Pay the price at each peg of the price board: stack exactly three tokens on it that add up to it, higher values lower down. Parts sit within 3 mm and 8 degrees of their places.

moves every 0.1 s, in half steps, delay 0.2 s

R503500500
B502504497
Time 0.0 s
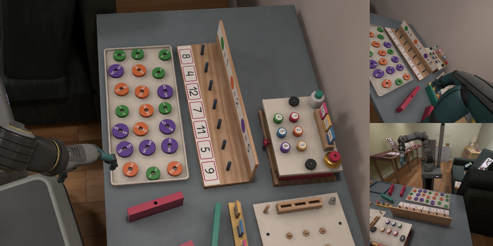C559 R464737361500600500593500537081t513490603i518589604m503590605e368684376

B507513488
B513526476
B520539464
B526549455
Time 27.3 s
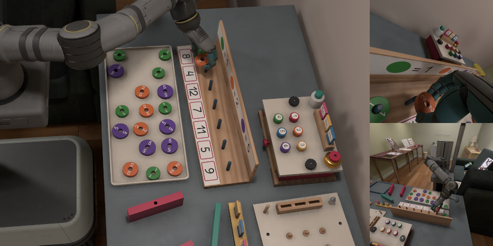C559 R531787471499600500571501429033t512517604i517563605m503562605e459724430

hold
hold
hold
R500510500
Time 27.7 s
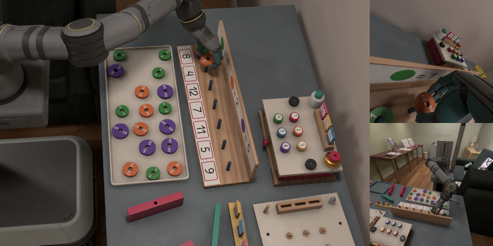C559 R533787471500600500571500430033t512517604i517563605m503562605e459725431

R500524500
R500538500
R500548500
R500550500
R499548499t502508499i500494499m500498500
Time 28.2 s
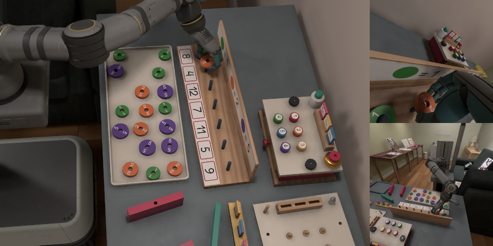C559 R533791471500600500571500430033t512517604i517563605m503562605e460727432

R500536500t501503500i500498500m500499500
R499524499t500499500i500501500m500501500e503504506
R500512500t499499500i500501500m500502500
Rt499498500i500502500m500502500
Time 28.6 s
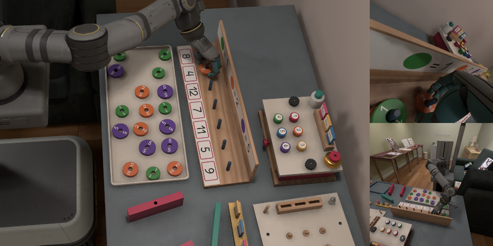C559 R533799471500600500571500430034t513516604i518564605m503562605e461730432

Rt500498500i500502500m500503500
Rt500494500i500505500m500504500
Rt500493500i500504500m500504500
Rt500493500
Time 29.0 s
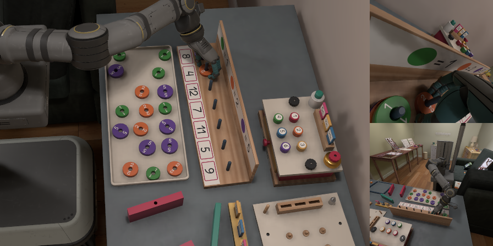C559 R533800471500600500571500430038t512515604i518566605m503565605e461730433

Rt500497500
R499486499t501500500
R500462497500498500500t500501500i500501500m501501500
R489440497500496500500t500503500i500498500m501500500
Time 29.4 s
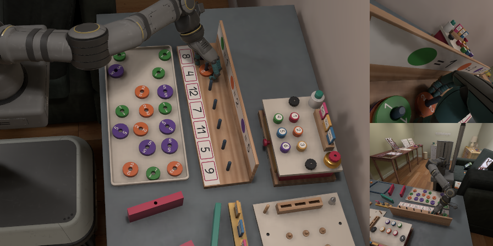C559 R533800471500600500571500430048t512508604i518569605m503568605e461730433

R472430499500492500500t500507500i500495500m500498500
R446436503500486500500t500502500i500499500m500500501
R420450508500482500500t500506500i500497500m500498500
R399468514500478500500t500499500i500501500m500499500
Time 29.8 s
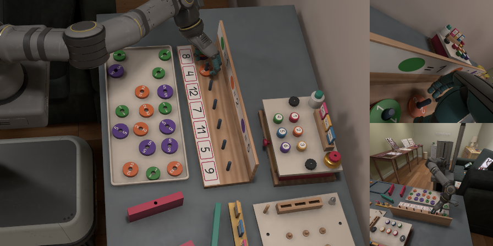C559 R529790471500600500574500433042t513513604i518566605m503568605e458724429

R380484520501476501500m500499500
R369500526501472501500i500501500
R360514528500470503500
R357524531500470503500
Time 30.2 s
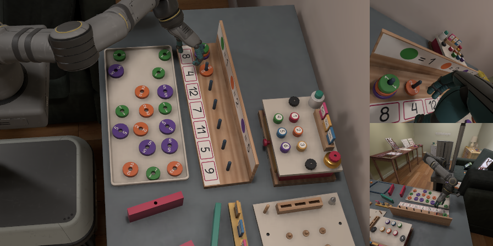C559 R514786474501600500581499441042t513513604i518567605m503567605e453716421

R359532532500470503500
R366536531501470501500
R376540530501472501500
R391540527501474501500
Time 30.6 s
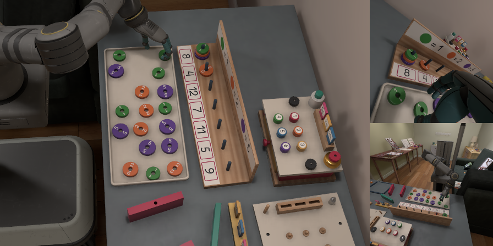C559 R492789479500600500590500456042t513512604i518567605m503567605e449712418

R410536523499478501500e512508516
R436526516499484501500
R463514510
R484506504
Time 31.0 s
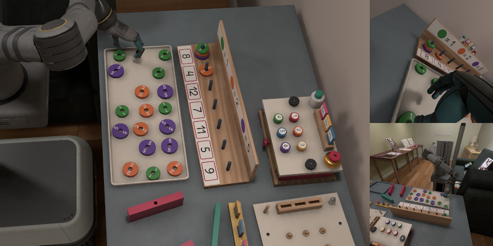C559 R474796483500600500595500469042t513512604i518567605m503567605e450712420

R496502501501500501500
hold
hold
R501514499
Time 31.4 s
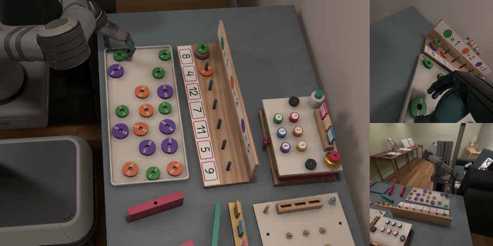C559 R471797484500600500596500471042t513512604i518567605m503567605e451713420

R501528499t500503500i500497500m500497500
R501534499t500508500i500492500m500492500
R501528499t500506500i500493500m500494500
R501516499t500505500i500497500m500499500
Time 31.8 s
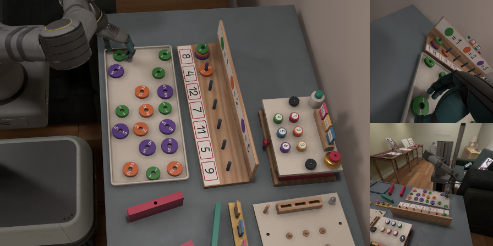C559 R471800484500600500596500471037t513515604i518564605m503564605e452714421

R501508499t501509498i500496499m500499499
Rt501511498i500494499m500498499
R501498499
R504474499500502500500i500492498m500497499
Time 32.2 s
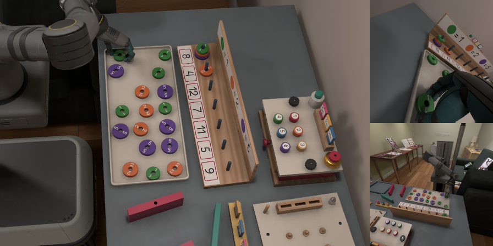C559 R471802484500600500596500471030t513519604i518562605m503561605e453715422

R510448496500504500500t501510498
R533426491500510500500i499492499m500497500e473472473
R560420486500514500500e474476472
R596428480500520500500e483486478
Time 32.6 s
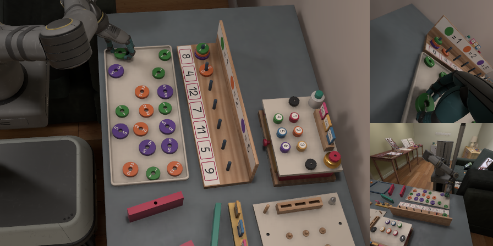C559 R473796484500600500595500469029t513519604i518561605m503560605e450712420

R620440474500524500500e493496490
R637458472500530500500e506506503
R643474469500532500500e518518516
R646488469500532500500
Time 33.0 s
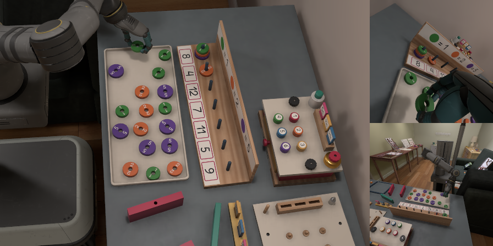C559 R490786480499600500591501458029t513519604i517561605m503560605e448711417

R647498468499530499500
R647508468500528497500
R644514468500524497500
R627516473500518497500
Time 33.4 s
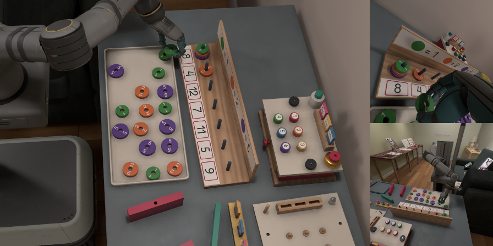C559 R513785475499600500582501443029t513519604i517561605m503560605e453716422

R603516479499514499500
R564510487
R533506491
hold
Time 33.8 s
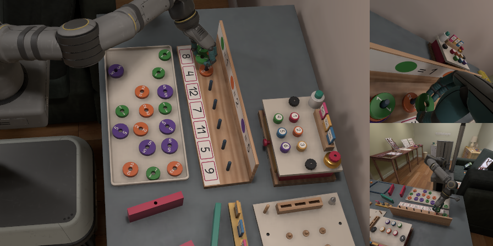C559 R531787471499600500576501435029t513519604i517561605m503560605e458723429

hold
hold
hold
R499512501
R497522503
